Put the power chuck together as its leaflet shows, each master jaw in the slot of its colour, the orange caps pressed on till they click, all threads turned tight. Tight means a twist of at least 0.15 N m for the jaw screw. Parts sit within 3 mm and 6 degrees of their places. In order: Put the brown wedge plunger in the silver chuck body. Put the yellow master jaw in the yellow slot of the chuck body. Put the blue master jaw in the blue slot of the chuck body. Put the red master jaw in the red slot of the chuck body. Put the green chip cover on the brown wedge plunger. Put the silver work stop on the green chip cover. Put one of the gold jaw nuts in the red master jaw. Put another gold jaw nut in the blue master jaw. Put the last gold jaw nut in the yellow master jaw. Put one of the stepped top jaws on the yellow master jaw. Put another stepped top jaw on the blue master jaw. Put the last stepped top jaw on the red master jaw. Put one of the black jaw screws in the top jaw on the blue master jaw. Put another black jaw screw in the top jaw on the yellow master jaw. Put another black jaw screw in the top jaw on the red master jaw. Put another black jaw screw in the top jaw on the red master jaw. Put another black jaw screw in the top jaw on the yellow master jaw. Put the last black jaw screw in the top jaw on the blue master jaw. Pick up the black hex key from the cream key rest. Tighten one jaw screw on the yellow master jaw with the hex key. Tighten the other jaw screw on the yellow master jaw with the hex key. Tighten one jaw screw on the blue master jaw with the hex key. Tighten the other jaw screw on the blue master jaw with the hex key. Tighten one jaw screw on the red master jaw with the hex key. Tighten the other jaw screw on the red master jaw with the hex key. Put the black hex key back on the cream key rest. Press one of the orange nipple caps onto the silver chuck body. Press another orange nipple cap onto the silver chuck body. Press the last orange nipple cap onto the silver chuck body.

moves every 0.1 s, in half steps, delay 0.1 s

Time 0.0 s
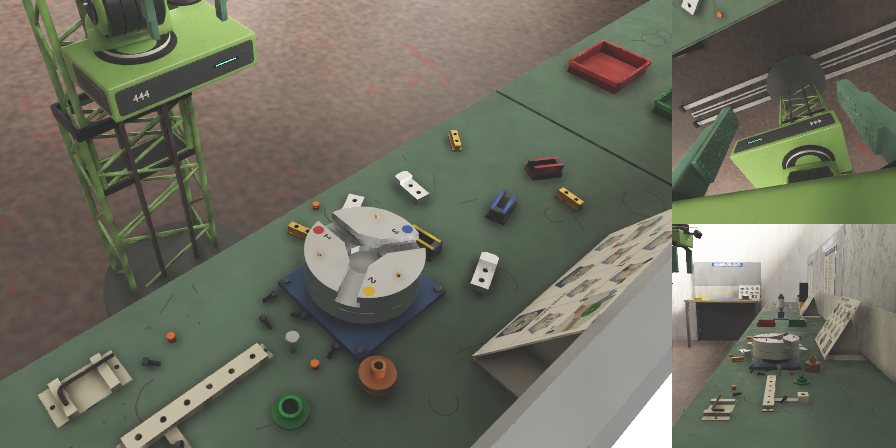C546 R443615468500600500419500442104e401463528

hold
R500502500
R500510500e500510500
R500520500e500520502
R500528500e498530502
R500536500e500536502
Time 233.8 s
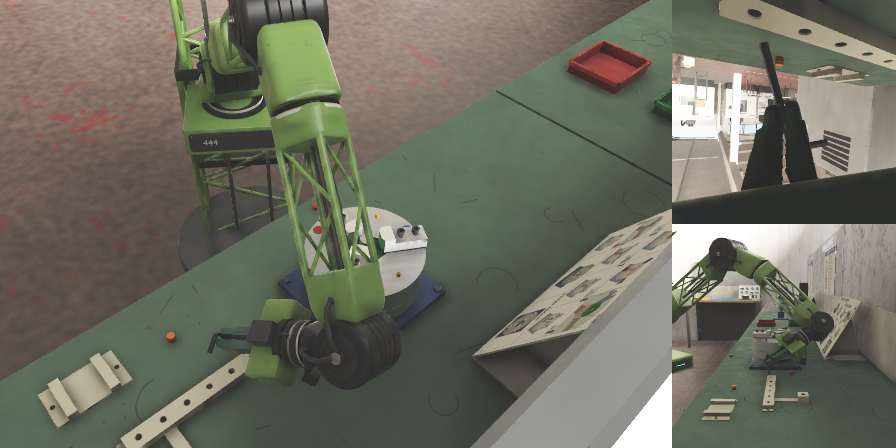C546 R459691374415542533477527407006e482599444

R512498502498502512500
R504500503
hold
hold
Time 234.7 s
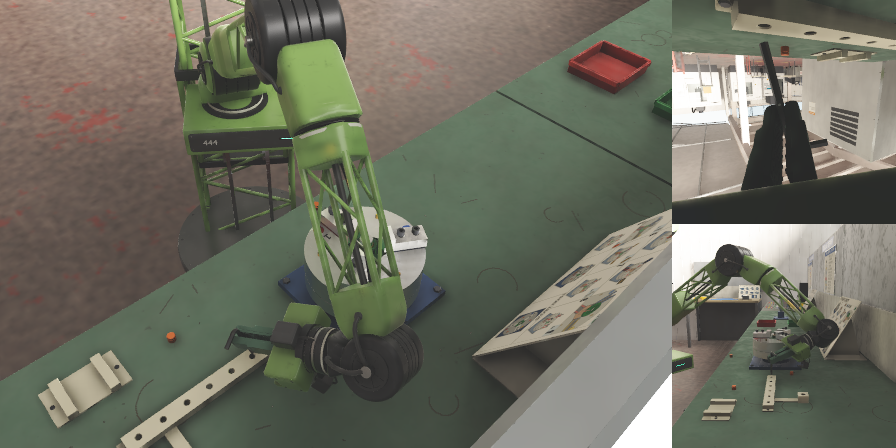C546 R463690375412532534472522407006e486603442

R498512500498500500500
R498510502
R500510500
R502510500
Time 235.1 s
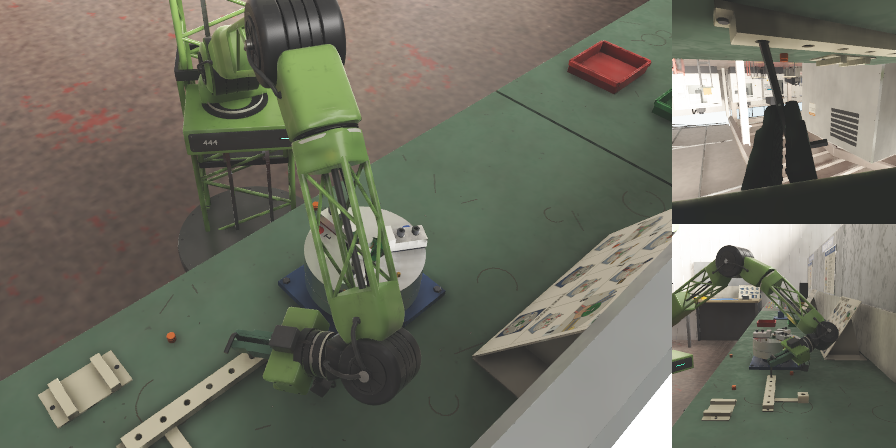C546 R462693375412532534472522406006e486604442

R502510500
R502510500
R500506500
hold
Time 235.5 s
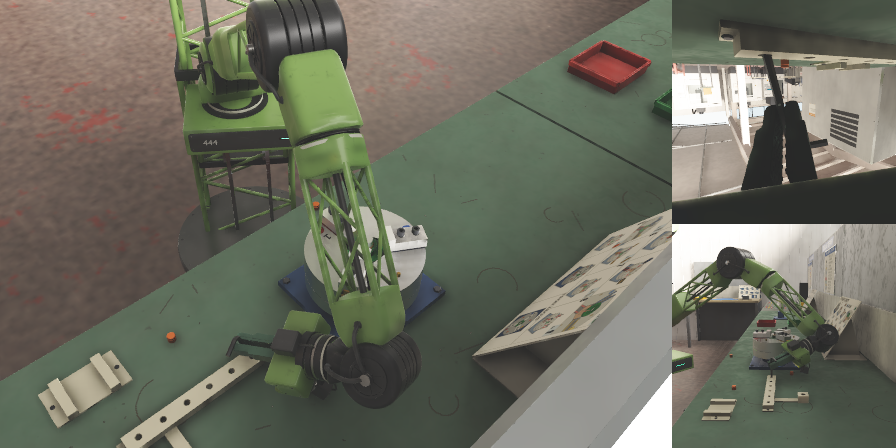C546 R463695375412532534472522406006e487605441

hold
R500500500500500500522
hold
hold
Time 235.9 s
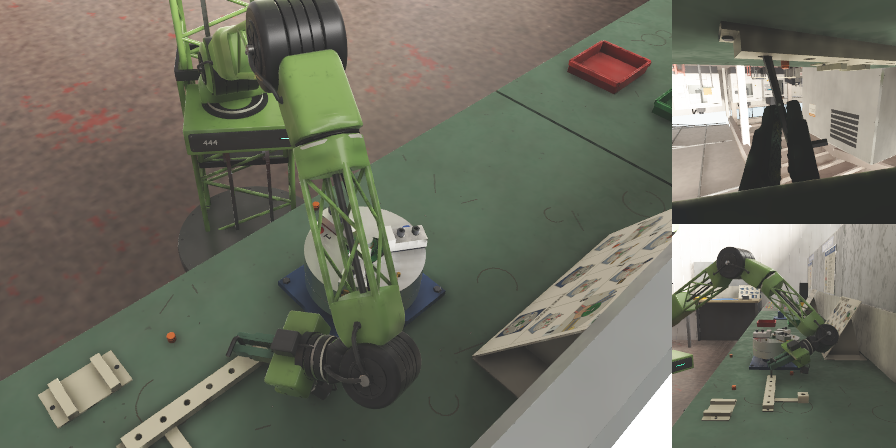C546 R463695375412533534472522406014e487605441

hold
hold
hold
R517494494
R532486486500500498500
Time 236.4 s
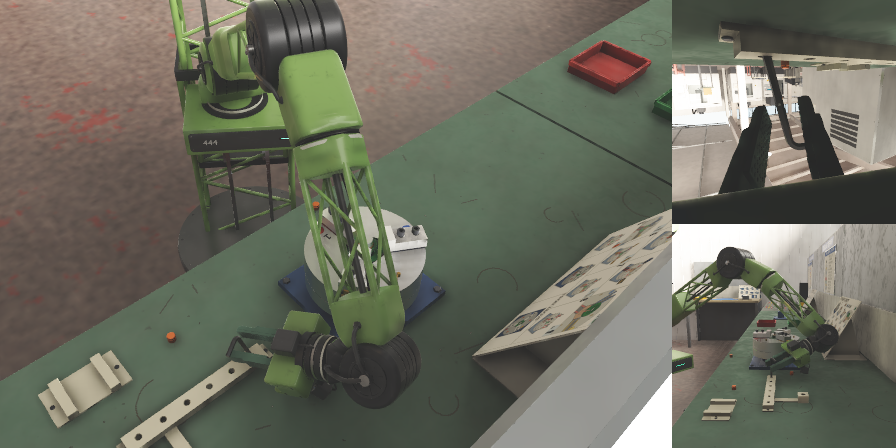C546 R463695375412533534472522406028e487605441

R536474485504498486500
R526460488508494471500
R509442491515490450500
R499436496520484432500
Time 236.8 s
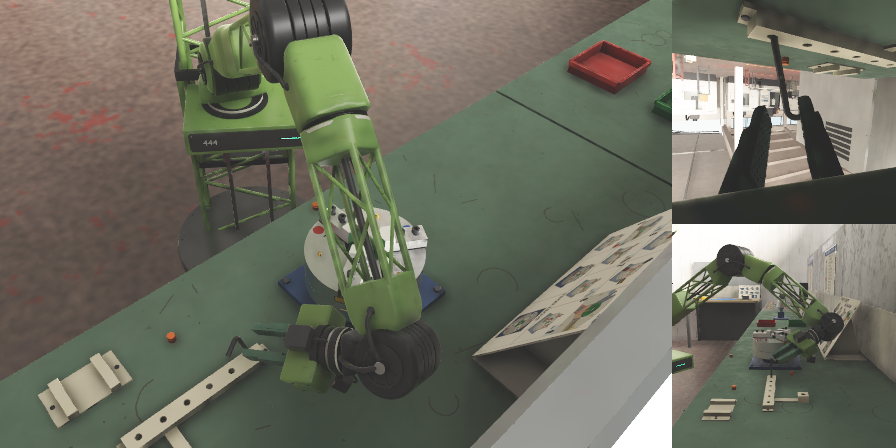C546 R470688372416544533479530407028e488603443

R490444499519478424500
R494462499517474422500
R495484495513470421500
R492496497509466421500
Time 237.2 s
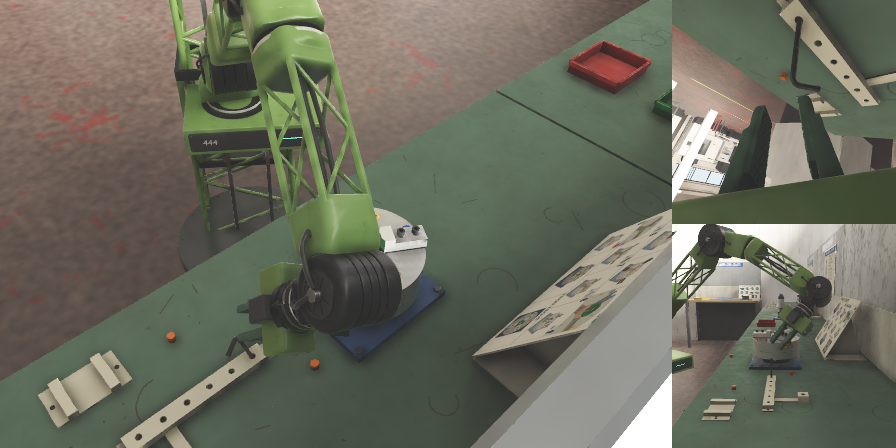C546 R469678372445578530516545412028e475584453

R492506497503464424500
R492516497499464425500
R494524497494466430500
R494528497491468436500
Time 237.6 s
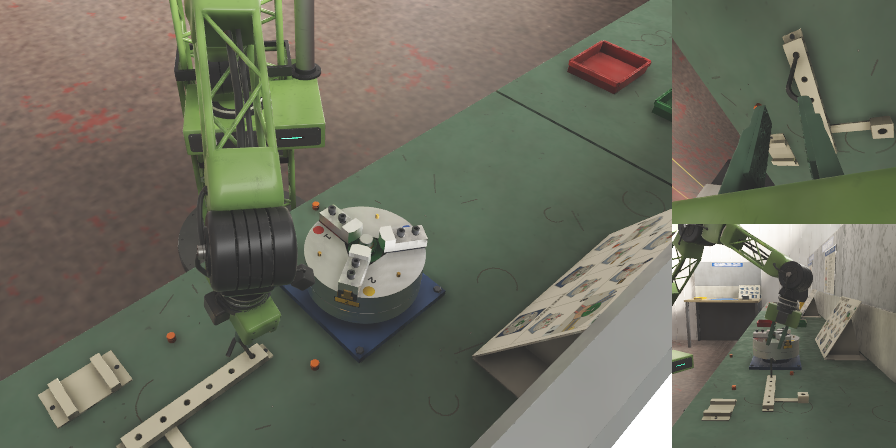C546 R467680371487597523559526424028e459573460

R496526497489472448500
R494520497492480460500
R496512499495488477500
hold
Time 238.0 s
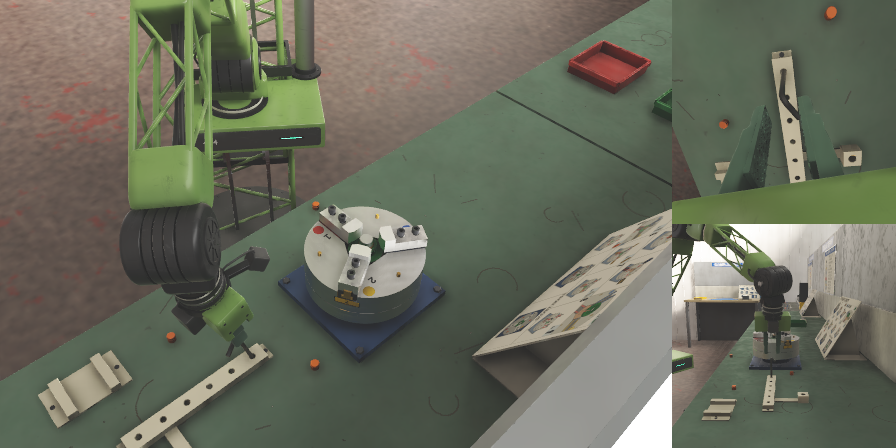C546 R466684371517597517576498435028e447570462

R502502502
hold
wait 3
R500502500
hold
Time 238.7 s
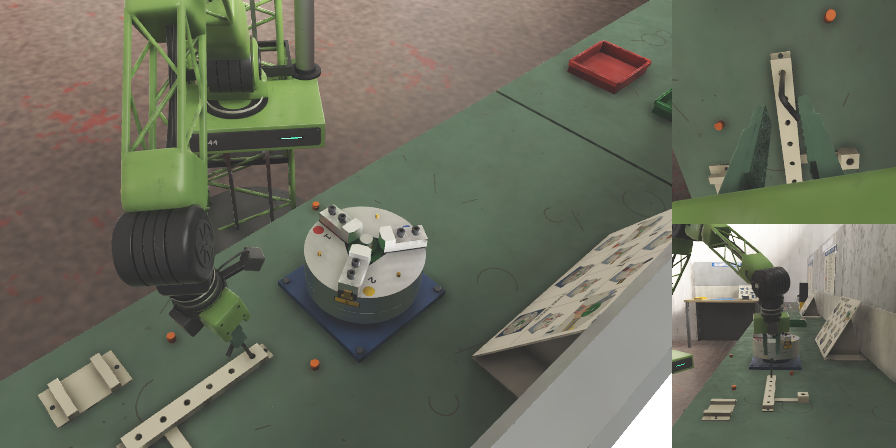C546 R466685371518597517577497436028e446570462

hold
hold
R500504502499486496500
R500506502495472493500
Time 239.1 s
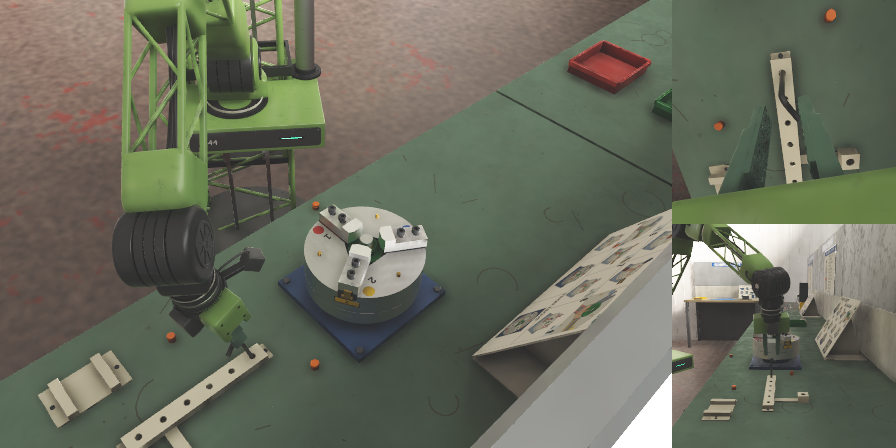C546 R466685371518597517578496437028e446570462

R502508502491458491500
R504510503489450490497
R505526505493462493500
R507538507496482497495
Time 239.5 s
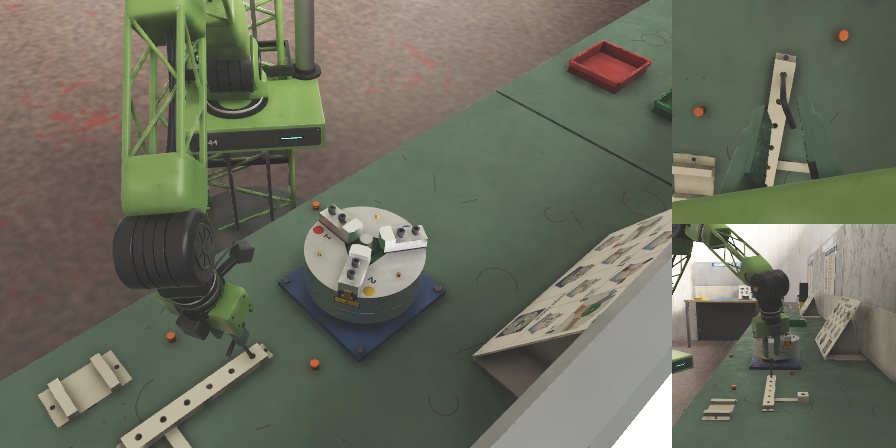C546 R467687371519597517593488464026e446570462

R509542507
R509538507500498500500
R507534505
R505526505500500500477
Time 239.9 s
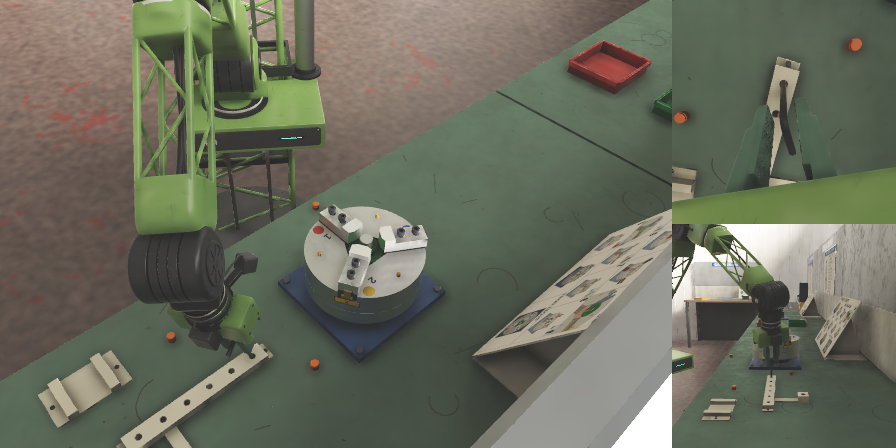C546 R469696373519597517594487469023e447572459

hold
hold
R500500500
R498498500
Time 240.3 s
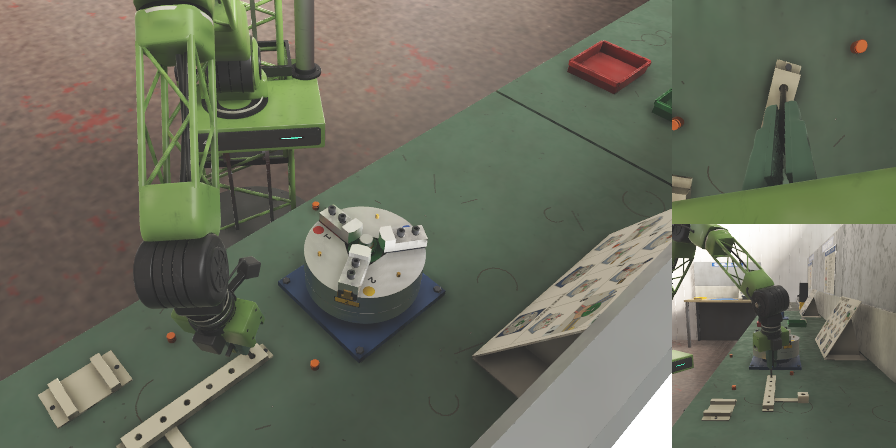C546 R469699373519597517594487469006e448573458

R496488497
R495474495
R493468493
R495470493
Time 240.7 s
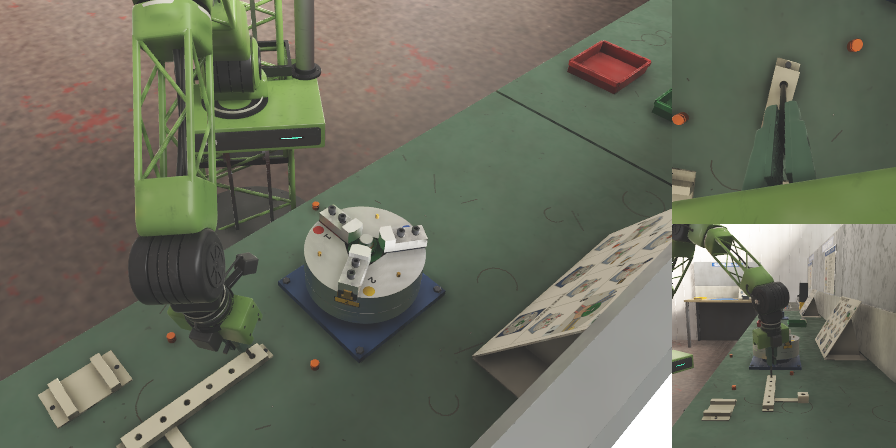C546 R468695373519597517594487469006e447573459

R497482495
hold
hold
hold
R503474505500502502500
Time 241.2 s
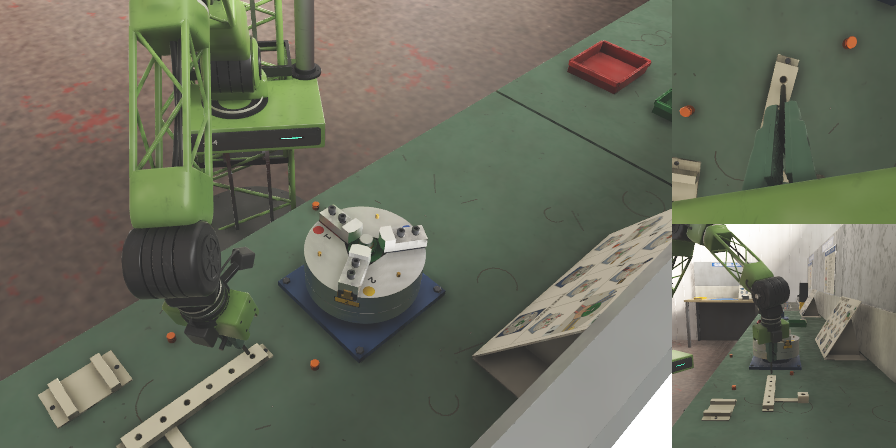C546 R468692372519597517594487469006e447572460

R507446507497502504500
R512412512495504505500
R516398512495506505500
R514408512497504506500
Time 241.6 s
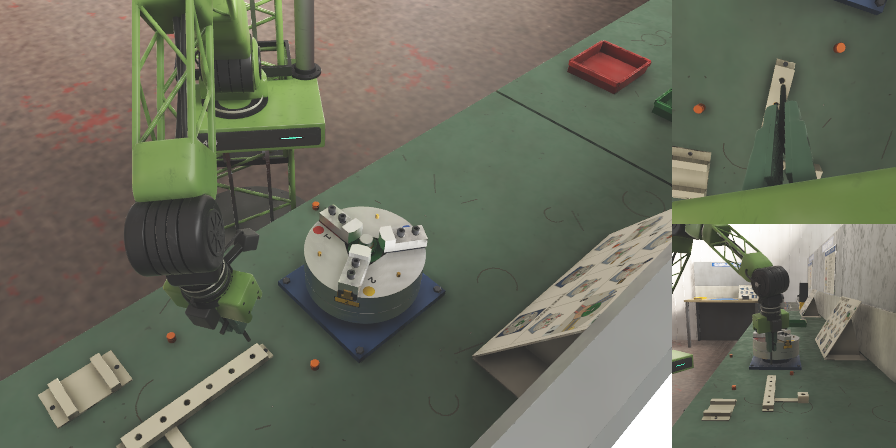C546 R469682373517597515594489467006e448566466

R509436509497502504500
R504472503
hold
hold
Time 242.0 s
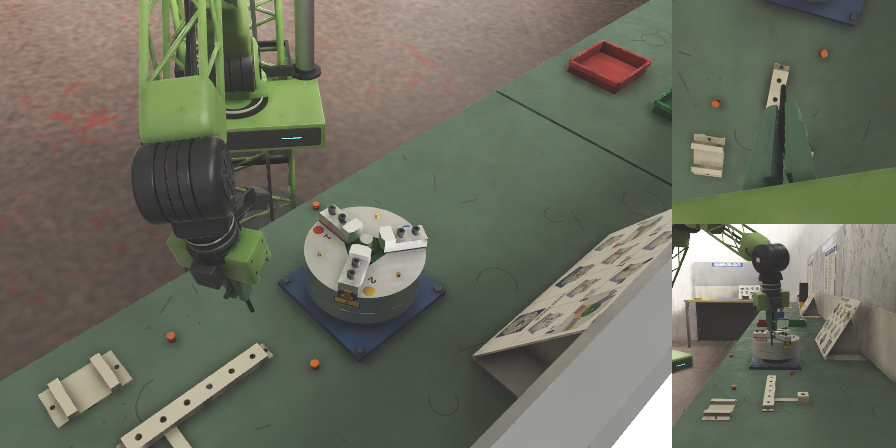C546 R471667375515598513593490466006e449561473

hold
B500500502
B500500512
B500500528
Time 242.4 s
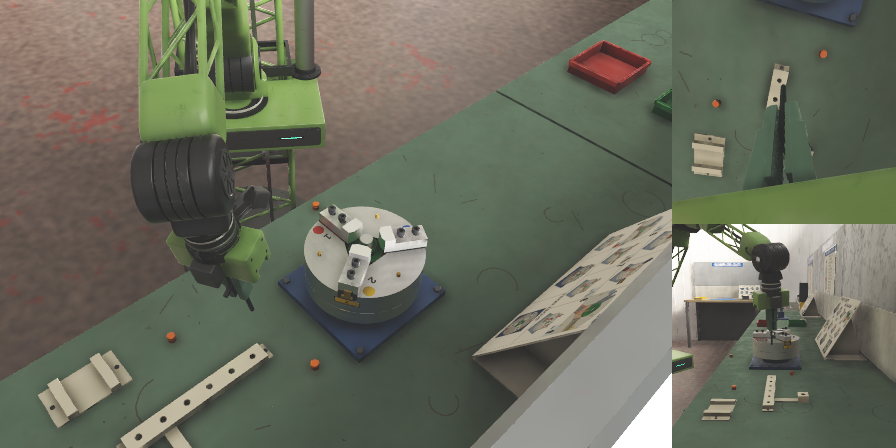C546 R472667375515598513593490466006e449561473

B500500541
R502500500500500502500 B500500543
B500500533
B500500515
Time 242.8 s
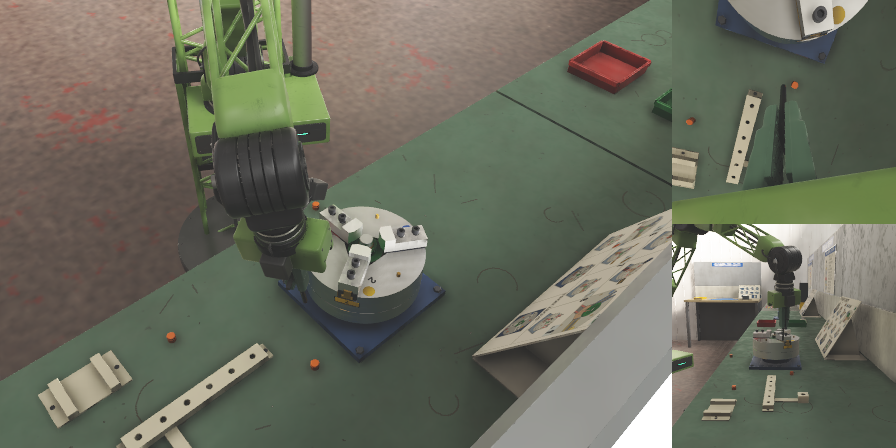C546 R494667380513598514597491476006e462561475

hold
hold
hold
hold
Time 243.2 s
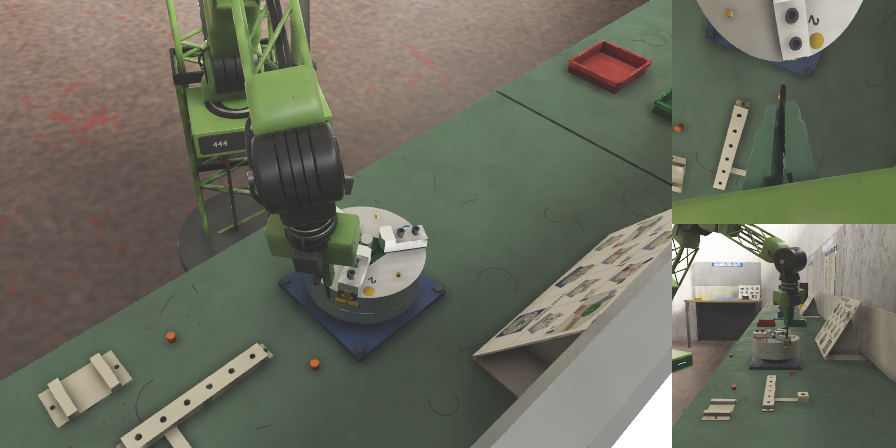C546 R499667382512598514597491478006e465561476

R508490511495504503500
R521480523493508509500
R533466539486512514500
R538462542484514516500
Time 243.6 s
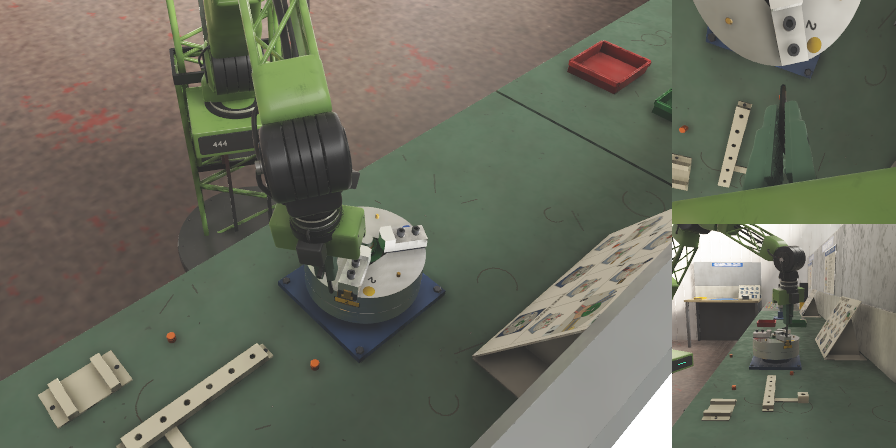C546 R501665384510599511597493475006e466558480

R533464539486512514500
R525476526490508511500
R512490512495504505500
R505492507498502502500
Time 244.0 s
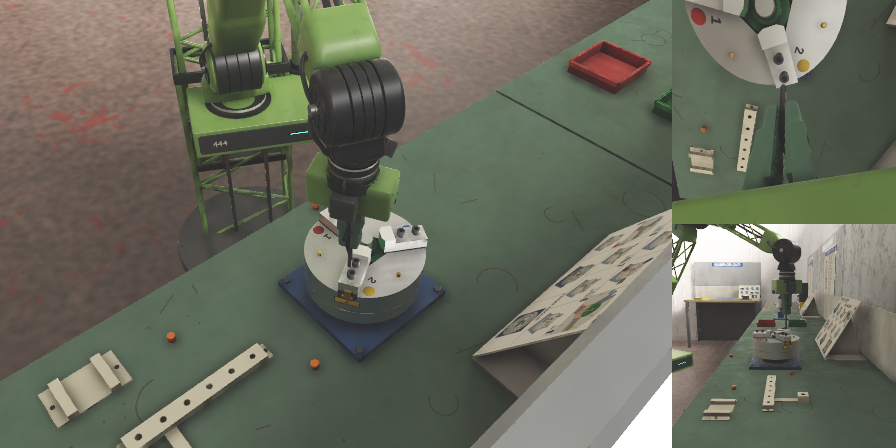C546 R508659392501600501595500467006e470551492

hold
hold
hold
hold
hold
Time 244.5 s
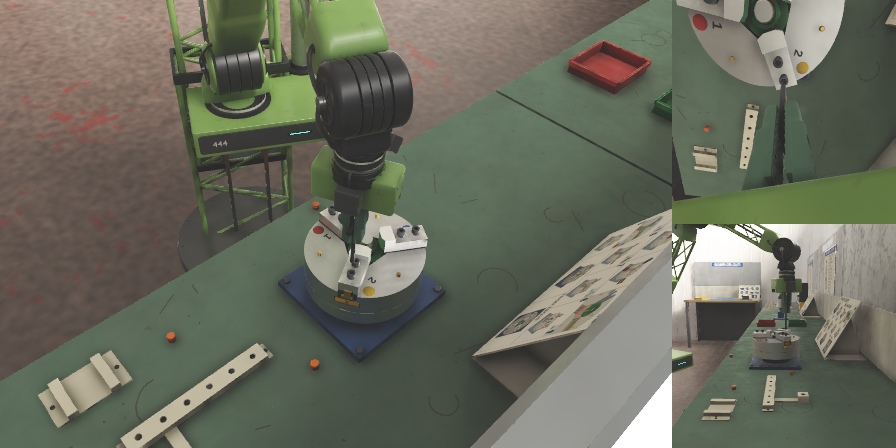C546 R509658393500600500594500467006e471551493

hold
hold
R498500498
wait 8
R500510500500514500500
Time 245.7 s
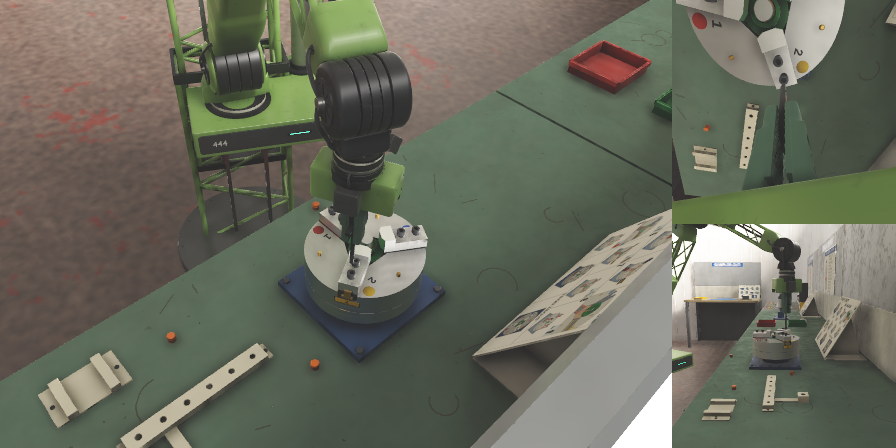C546 R509658392500600500594500467006e471551493

R500520500500526500500
R500524500500530500500
R500520502500530500500
R500516502500520500500
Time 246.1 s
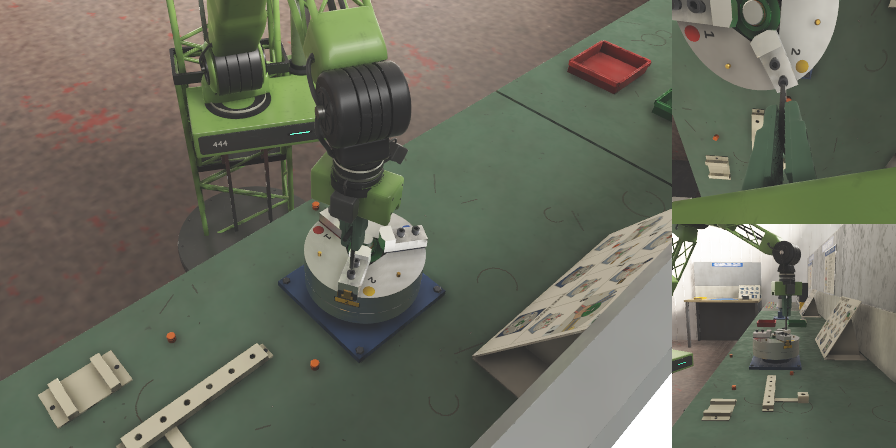C546 R509661392500600500588500453006e471552492

R500512500
R500510498
R500510500
hold
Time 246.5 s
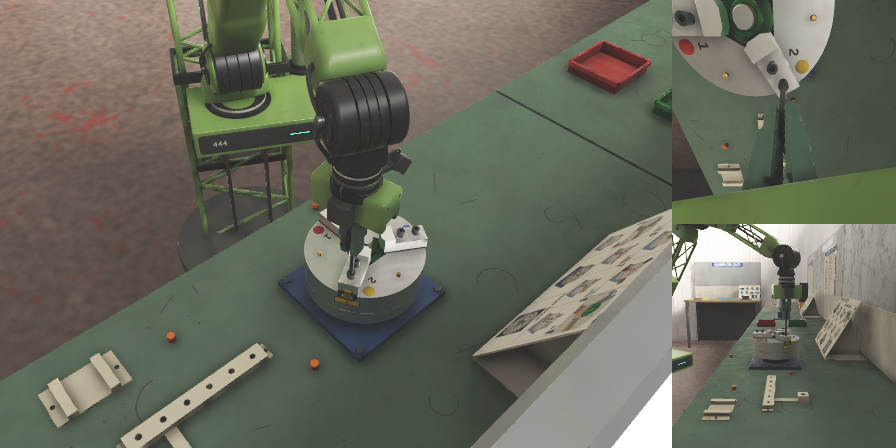C546 R508664392500600500584500445006e471552491

hold
R500500502500532500500
R500500502500566500500
R500498502500580500500
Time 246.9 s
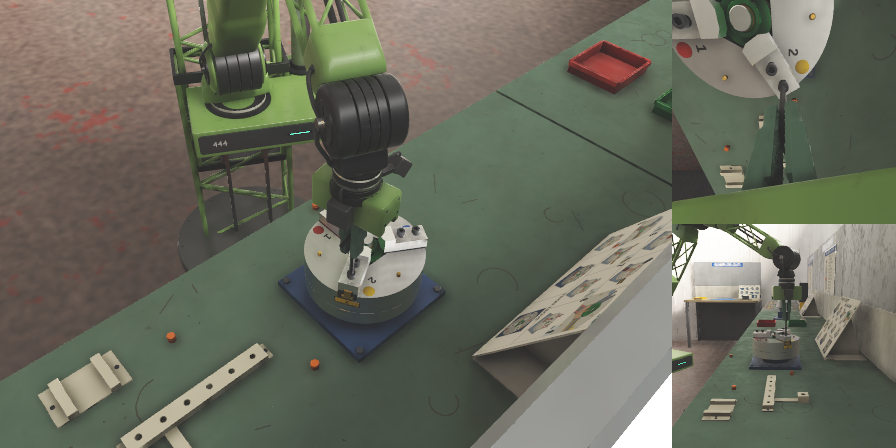C546 R508665392500600500578500438006e471552491

R500500502500582498500
R497500504500582498500
R499500504502582500500
R502500502502582500500
